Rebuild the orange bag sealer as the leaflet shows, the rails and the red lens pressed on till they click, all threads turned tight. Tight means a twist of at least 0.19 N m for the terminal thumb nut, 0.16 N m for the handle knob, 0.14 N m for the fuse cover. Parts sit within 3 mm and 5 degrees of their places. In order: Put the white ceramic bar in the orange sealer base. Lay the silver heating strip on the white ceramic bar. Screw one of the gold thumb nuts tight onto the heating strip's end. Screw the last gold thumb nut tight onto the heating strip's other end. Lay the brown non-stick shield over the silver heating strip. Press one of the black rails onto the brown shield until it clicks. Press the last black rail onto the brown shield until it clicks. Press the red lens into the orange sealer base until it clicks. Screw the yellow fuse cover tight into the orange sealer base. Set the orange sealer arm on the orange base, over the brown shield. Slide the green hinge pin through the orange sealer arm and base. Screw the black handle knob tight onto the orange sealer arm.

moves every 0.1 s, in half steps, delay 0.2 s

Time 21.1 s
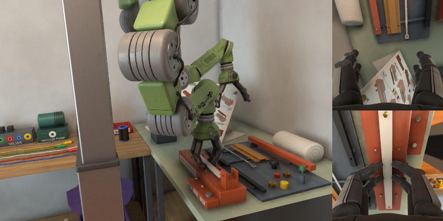C513 R532601486500600500404500473019t518482646i518517647m482517647r482483647e501539415 L575565574512599491402511486126t518574647i518426647m482426647r482574647e508530538

Ri500502500r500498500
Ri500502500m500502500r500498500
R498498499i500502500r500498500
R500486500i500502500m500502500r500498500
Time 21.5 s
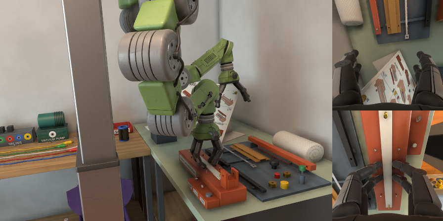C513 R532601486500600500404500473023t518480646i518519646m482519646r482481646e501539415 L575565574512599491402511486126t518574647i518426647m482426647r482574647e508530538

R506472506503500499500r500498500
R522476521508498496500i500501500r500499500
R539486535513498492500t500499500
R554496551516498491500
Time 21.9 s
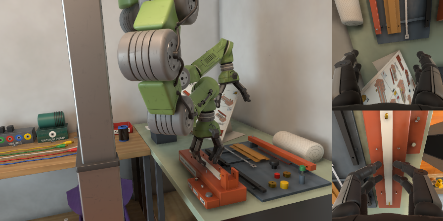C513 R532598486501600501404501473025t518480646i518521646m482521646r482479646e501539415 L575565574512599491402511486126t518574647i518426647m482426647r482574647e508530538

R564500560516498491500
R568502566511498493500
R570502567
R571502569498498499500
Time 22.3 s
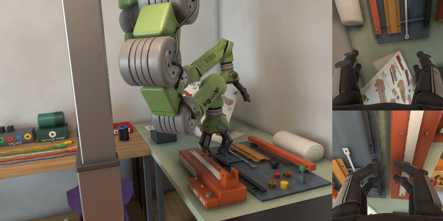C513 R544597497506599511404509472026t518479646i518521646m482521646r482479647e504541422 L575565574512599491402511486126t518574647i518426647m482426647r482574647e508530538

R572506567490498503500
R567512564485498507500
R559514557484498509500
R538516537489498507500
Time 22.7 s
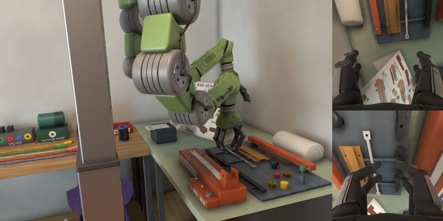C513 R560598512505599509405508471027t518479646i518521646m482521646r482479647e516539441 L575565574512599491402511486126t518574647i518426647m482426647r482574647e508530538

R516518516495500502500
R503516503
R499508497
hold
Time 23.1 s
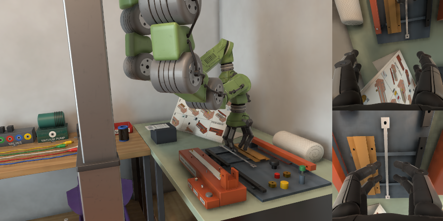C513 R569602521500600500405500470027t518479646i518521646m482521646r482479647e527534456 L575566574512599491402511486126t518574647i518426647m482426647r482574647e508530538

R500500500
R500500500
hold
hold
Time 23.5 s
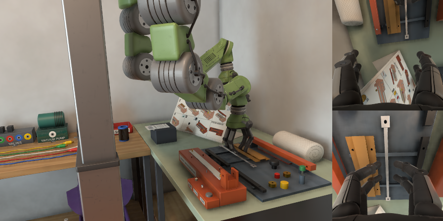C513 R569604521500600500405500470027t518479646i518521646m482521646r482479647e527534457 L575565574512599491402511486126t518574647i518426647m482426647r482574647e508530538

hold
hold
R499504497t500505500i500496500m500496500r500505500
R500510500
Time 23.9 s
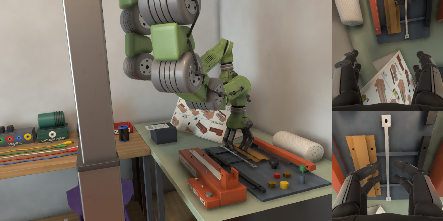C513 R569604522500600500405500470027t518479646i518521646m482521646r482479647e527534457 L575566574512599491402511486126t518574647i518426647m482426647r482574647e508530538

R500516500t500505500i500496500m500496500r500505500
R498520499500498500500t500502499i500497499m500497499r500503499
R498526499t500509496i500487495m500487495r500513495
R499526497t500502499i500497499m500497499r500503499
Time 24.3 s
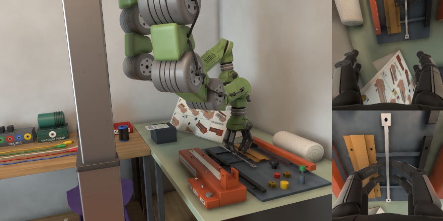C513 R569606522500600500405500470018t518484646i518517646m482517646r482483647e527534457 L575565574512599491402511486126t518574647i518426647m482426647r482574647e508530538

R499514497t500508498i500489496m500489496r500512496
R499504497t500496503i500505503m500505503r500494503
Rt500500501i500497500m500497500r500503500
Rt500500499r500503499
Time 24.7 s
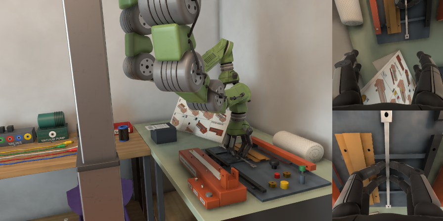C513 R569611522500600500405500469005t518489644i518510644m482510644r482490644e527535458 L575565574512599491402511486126t518574647i518426647m482426647r482574647e508530538

Rt500497501i500504502m500504502r500496502
Ri500506502m500506502r500494502
Rt500497502
Rt500504501i500496501m500496501r500504501
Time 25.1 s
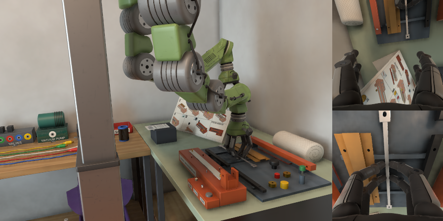C513 R569611522500600500405500469006t518488645i518510645m482511645r482489645e527535458 L575565574512599491402511486126t518574647i518426647m482426647r482574647e508530538

Rt500505500i500496500m500496500r500505500
Rt500506500i500494500m500494500r500506500
Ri500494499m500494499r500506499
Rt500502499i500498499m500498499r500502499
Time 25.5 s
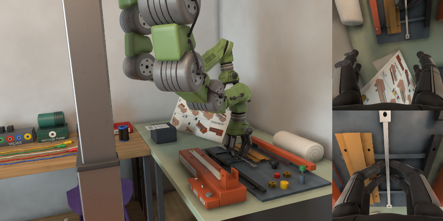C513 R569611522500600500405500469010t518488647i518513647m482513647r482487647e527535458 L575565574512599491402511486126t518574647i518426647m482426647r482574647e508530538

Rt500505497i500493497m500493497r500506497
Rt500509496i500488495m500488495r500511495
Rt500510495i500485493m500485493r500514493
R499496497t500509496r500513494
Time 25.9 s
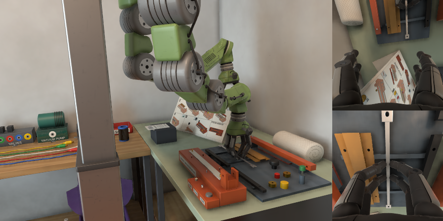C513 R569611522500600500405500469005t518491647i518512647m482511647r482490647e527535458 L575565574512599491402511486126t518574647i518426647m482426647r482574647e508530538

R499486497
R499478497m500487494
R498474495
R489472488501502496500
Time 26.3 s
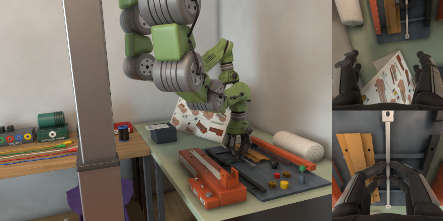C513 R569609522500600500405500469003t518492646i518511646m482510646r482491646e527535458 L575566574512599491402511486126t518574647i518426647m482426647r482574647e508530538

R476468477503502491500
R457464460503500486500
R439458443505500480500
R428460433504502482500
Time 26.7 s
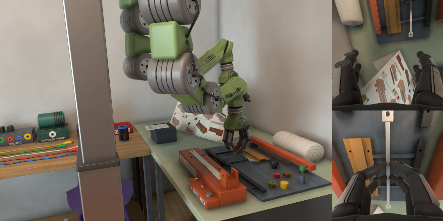C513 R567604520503600501405504470003t518492646i518511646m482510646r482491646e523536453 L575566574512599491402511486126t518574647i518426647m482426647r482574647e508530538

R426472427501502490500
R425484425500502500500
R425490425498502506500
R426492427496502511500
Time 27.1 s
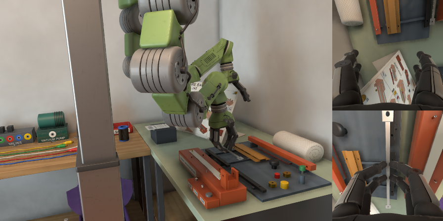C513 R551595504515599505406516471003t518492646i518511646m482510646r482491646e510540434 L575565574512599491402511486126t518574647i518426647m482426647r482574647e508529538

R429492431493502521500
R443500444493502521500
R467514467495502513500
R484520484497500508500
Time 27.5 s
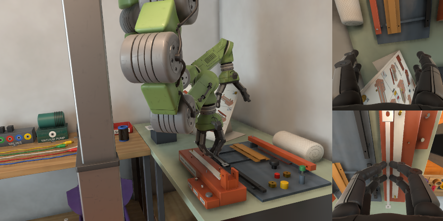C513 R535593489505600502404506472003t518492646i518511646m482510646r482491646e502539418 L575565574512599491402511486126t518574647i518426647m482426647r482574647e508529538

R492514493498500506500
R495506496
R497502497
hold
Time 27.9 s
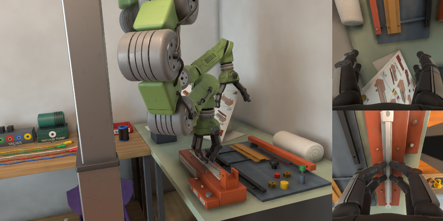C513 R532597485500600500404500473003t518492646i518511646m482510646r482491646e501539415 L575565574512599491402511486126t518574647i518426647m482426647r482574647e508530538

hold
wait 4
R500504500
R502506501502498501500
R500508500
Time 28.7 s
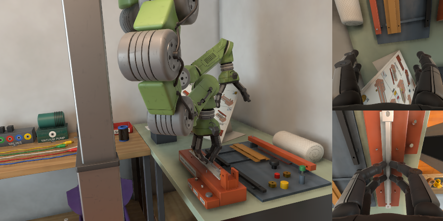C513 R532597485500600500404500473003t518492646i518511646m482510646r482491646e501539415 L575565574512599491402511486126t518574647i518426647m482426647r482574647e508530538

R498508499501498498500
R498508499
R498506499
R498504499
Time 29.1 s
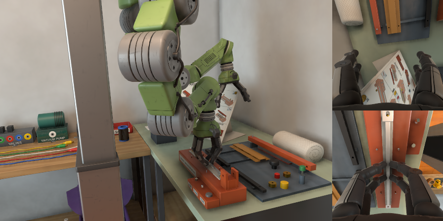C513 R532599486500600500404500471003t518492646i518511646m482510646r482491646e501540415 L575565574512599491402511486126t518574647i518426647m482426647r482574647e508530538

hold
R499500497
hold
Rt500506497i500489496m500490496r500510496 L496496501
Rt500502499i500496499m500497499r500503499 L484488509507500498500
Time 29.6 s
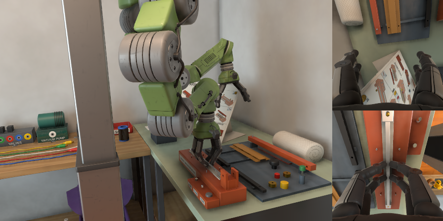C513 R532600486500600500404500471003t518492646i518511646m482510646r482491646e501540415 L575565574512599491402511486126t518574647i518426647m482426647r482574647e508530538

R499496497t500499500i500501500m500501500r500499500 L467478520515498495500
R501484496t500499500i500501500m500501500r500499500 L448466533522498491500
R506472494t500498500i500502500m500502500r500499500 L434456545527498488500
R527476484500496500500t500498500i500502500m500502500r500498500 L428452549529498489500
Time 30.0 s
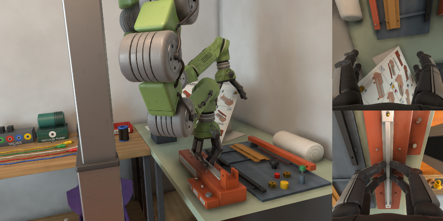C513 R532599486500600500404500471006t518490647i518512647m482512647r482489647e501540415 L571562578515599498402515486126t518574647i518426647m482426647r482574647e505530537

R550486473500492500500t500494500i500505500m500505500r500494500 L426452553531498490500
R570494463500488500500t500489500i500511500m500510500r500489500 L426454553531496490500
R582500459500486500500t500490500i500509500m500509500r500489500 L426456553531496490500
R589504457501486498500 L425462556528498493500
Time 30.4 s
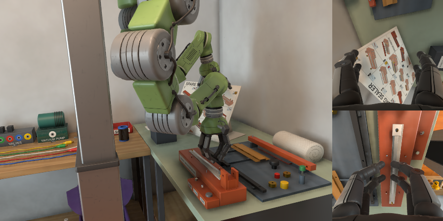C513 R538595483500600501405500468012t518487647i518514647m482514647r482487647e500538415 L557553588523596518404525489126t518574647i518426647m482426647r482574647e494533532

R590508455499486497500m500503500 L423468558524498498500
R589510457499486497500t500499500 L422474560518496504500
R587512458499486497500 L421482561514496509500
R584514459499486497500 L421486561511496510500
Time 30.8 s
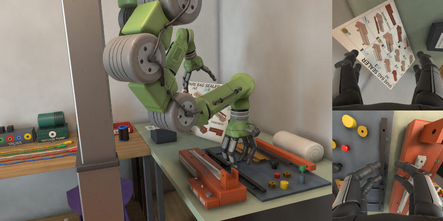C513 R560596472499600501410500457030t518477647i518523647m482523647r482477647e502538420 L538544603528588539406533493126t518574647i518426647m482426647r482574647e487536529

R576516463499488497500 L419490563507496511500
R548518477 L419490563506496513500
R523520489499496497500 L419488563506496513500
R506516496 L419488561504496512500
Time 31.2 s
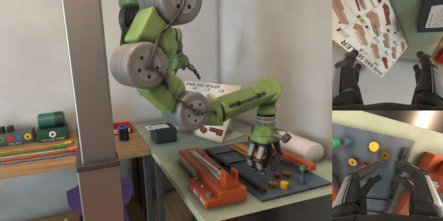C513 R576599465499600501414500450031t518477647i518523647m482523647r482476647e510538425 L523541615522587545404527493126t518574647i518426647m482426647r482574647e485535532

R501510498 L419490561502496511500
L419490563500496513500
L419490563496496511500
R501500498 L421488563490498509500
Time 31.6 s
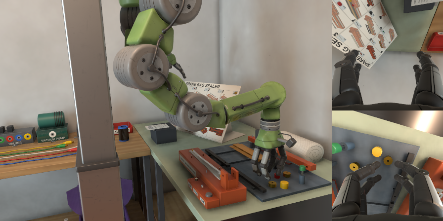C513 R579603463500600500414500448031t518477647i518523647m482523647r482476647e512539426 L505539629513587547402519491126t518574647i518426647m482426647r482574647e483532541

L421488563488498509500
L419486563486498510500
L419488563484498509500
L424488560485498507500
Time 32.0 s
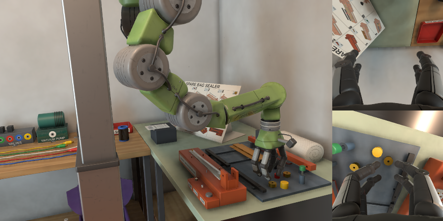C513 R579603463500600500414500448031t518477647i518523647m482523647r482476647e512539426 L485537646505592540401510489126t518574647i518426647m482426647r482574647e480524555

L430488554485498507500
L445488542489498507500
L463492527494498504500
L482496510
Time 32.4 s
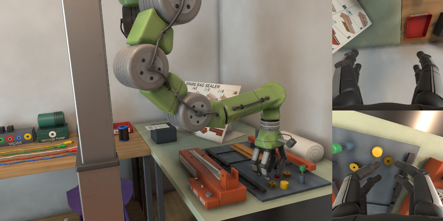C513 R579603463500600500414500448031t518477647i518523647m482523647r482476647e512539426 L469535659499596528401503487126t518574647i518426647m482426647r482574647e474511571

L496496501500500500500
hold
hold
hold
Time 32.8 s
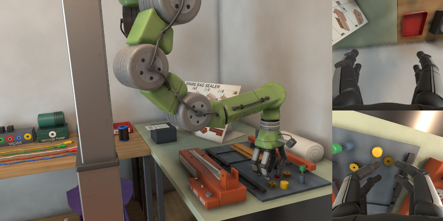C513 R579603463500600500414500448031t518477647i518523647m482523647r482476647e512539426 L465535661498597526401501486126t518574647i518426647m482426647r482574647e472507576

hold
R498504499500506500500
R496512499500512500500
R496518499500512500500
R498522499500508500500
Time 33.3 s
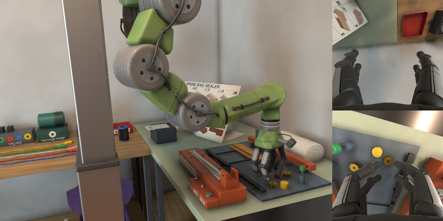C513 R579604463500600500414500450031t518477647i518523647m482523647r482476647e512539426 L465535661498597526401501486126t518574647i518426647m482426647r482574647e472507576

R499526497500504500500
R499524497
R498514499
hold
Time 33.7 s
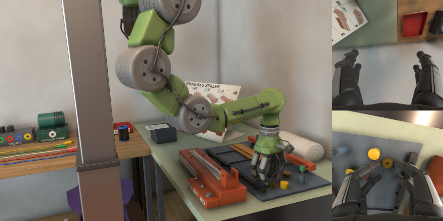C513 R579609463500600499410500456031t518477647i518523647m482523647r482476647e512541426 L465535661498597526401501486126t518574647i518426647m482426647r482574647e473507576

hold
hold
Rt500505500i500494500m500494500r500505500
hold
Rt500505500r500505500
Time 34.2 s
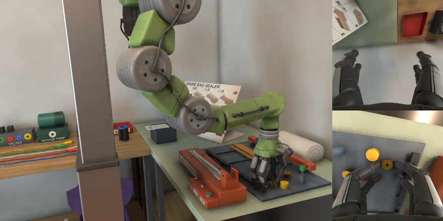C513 R579611464500600500410500456031t518477647i518523647m482523647r482476647e512541426 L465535661498597526401501486126t518574647i518426647m482426647r482574647e473507576

Rt500503499i500496499m500496499r500504499
Rt500506498i500491497m500492497r500508497
hold
R499490497t500506498i500490497m500494498r500506498
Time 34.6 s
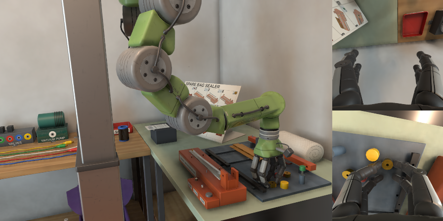C513 R579611464500600500410500456022t518481647i518519647m482517647r482482647e512541426 L465535661498597526401501486126t518574647i518426647m482426647r482574647e473507576

R499474497t500507498
R488464509505502498500
R472464526512504491500
R453466543516504484500
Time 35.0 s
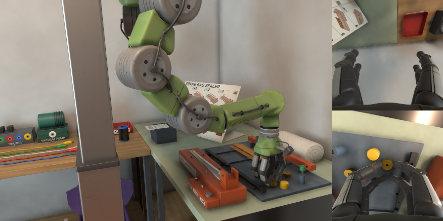C513 R579608463500600500410500456020t518482647i518518647m482510644r482489644e512541426 L465535661498597526401501486126t518574647i518426647m482426647r482574647e473507576

R440464557522504480500t500505499i500493498m500501501r500499501
R431466565524504481500t500504499i500494498m500503501r500497501e466506475 Le502486494
R429470569522506485500i500495498m500504501r500497501
R431476571520506490500t500503499i500496499r500496501
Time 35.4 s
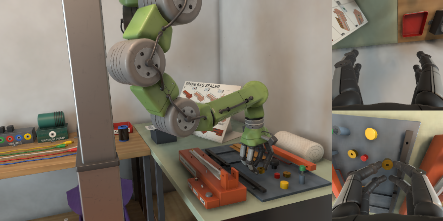C513 R572601471509599509410512458020t518482647i518518647m482509644r482490644e501541420 L465535661498597526401501486126t518574647i518426647m482426647r482574647e472507576

R430486573516504502500i500496499m500503501 L501498496
R429492575512504508500i500496499
R431492577509504512500i500494498m500499500r500501500
R431494577504504512500t500505498i500493497m500498499
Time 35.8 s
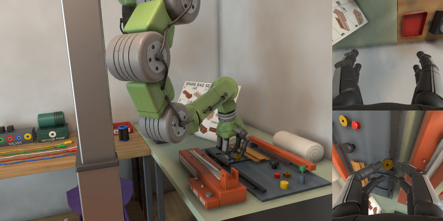C513 R555595489519595524410526466021t518482647i518519647m482513645r482486645e497542413 L465535661498597526401501486126t518574647i518426647m482426647r482574647e473506575

R429494577500504513500i500492497m500497499r500503499
R429494577491504514500i500493498
R430492579480506514500t500506498i500491498m500497499r500503499
R432492578474506514500t500507498i500490497m500497499r500503499
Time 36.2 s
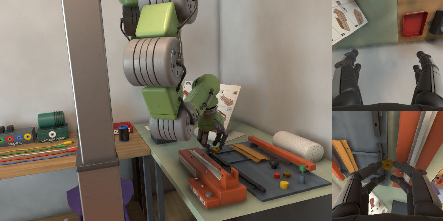C513 R539594507512596526407520470021t518482647i518518646m482512645r482487645e503543419 L465535661498597526401501486126t518574647i518426647m482426647r482574647e473506575

R436492575472506514500
R450498559477504511500t500505498i500492497m500500501r500500501
R470510532487502508500i500494498m500502501r500498501
R486516510494500504500t500504499i500495499m500503501r500497501
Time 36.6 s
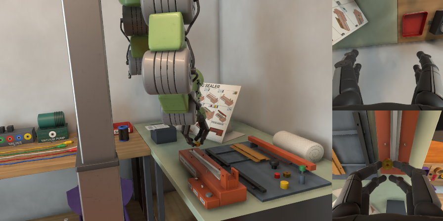C513 R524593524504600507404505472020t518482647i518518647m482509644r482490644e508539443 L465535661498597526401501486126t518574647i518426647m482426647r482574647e473506575

R494510500t500503499m500504501r500496501
R496504499500500500500i500496499
Rt500502499
Rm500502501r500498501
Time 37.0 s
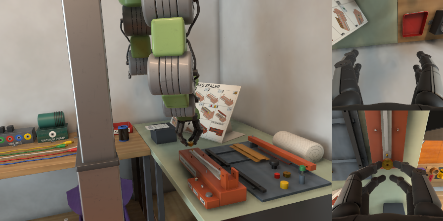C513 R519595528500600500404500472021t519482647i518519647m482512645r482487645e508537452 L465535661498597526401501486126t518574647i518426647m482426647r482574647e473506575

Rt500504499i500494498m500499500r500501500
Rt500506498i500491497m500496498r500504498
Rt500507498i500490497m500495498r500505498
Rt500506498i500492497m500497499r500503499
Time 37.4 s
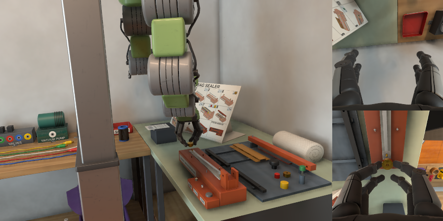C513 R519595529500600500404500472021t519482647i518519647m482514646r482485646e508537452 L465535661498597526401501486126t518574647i518426647m482426647r482574647e473506575

Rm500500501r500500501
Rt500504499i500494498m500502501r500498501
Ri500495499m500503501r500497501
Rt500503499i500496499
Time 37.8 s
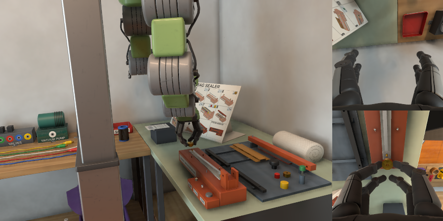C513 R519595528500600500404500472020t519482647i518518647m482510645r482489645e508537452 L465535661498597526401501486126t518574647i518426647m482426647r482574647e473506575

R503500492t500503499m500503501r500497501
R506500483i500496499
R505500479t500502499
R504500482i500497499m500501500r500499500
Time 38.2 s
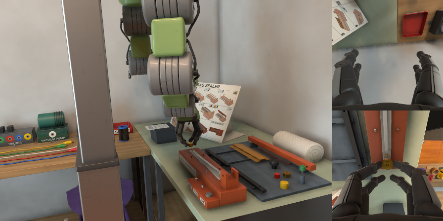C513 R520596528500600500404500472021t519482647i518519647m482513646r482486646e508538452 L465535661498597526401501486126t518574647i518426647m482426647r482574647e473506575

R501502490m500501500r500499500
R499504496t500504499i500494498m500499499r500501499
R499504497t500506498i500491497m500495498r500505498
R501506498t500507498i500490497m500494498r500506498
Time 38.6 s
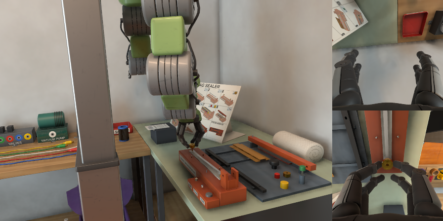C513 R521596525500600500404500472022t519482647i518519647m482515646r482485646e508538449 L465535661498597526401501486126t518574647i518426647m482426647r482574647e473506575

R501508498
R499508497
R499506497t500505499i500492498m500501501r500499501
R499502497t500504499i500494498m500503501r500497501
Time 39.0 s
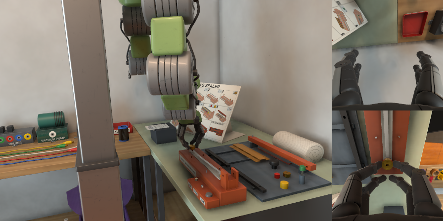C513 R521598525500600500404500472020t519482647i518518647m482509644r482490644e508539449 L465535661498597526401501486126t518574647i518426647m482426647r482574647e473506575

Rt500503499i500495498m500504501r500496501
Rt500502499
Ri500496499m500503501r500497501
R501500509t500505498i500491497m500497499r500503499
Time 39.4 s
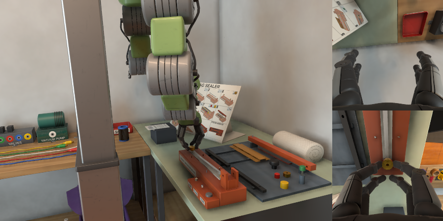C513 R521598525500600500404500472020t519482647i518519647m482511645r482488645e508539449 L465535661498597526401501486126t518574647i518426647m482426647r482574647e473506575

R508502532t500508497i500488496m500494498r500506498
R499500534i500487496
R478500514t500498501i500497500m500506502r500495502
R474498476
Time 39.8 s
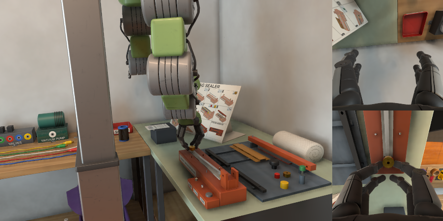C513 R521599528500600500404500472016t519486645i518518647m482510644r482489644e509538452 L465535661498597526401501486126t518574647i518426647m482426647r482574647e473506575

R493498434i500506502
R519498434
R531504460
R524498515t501507498
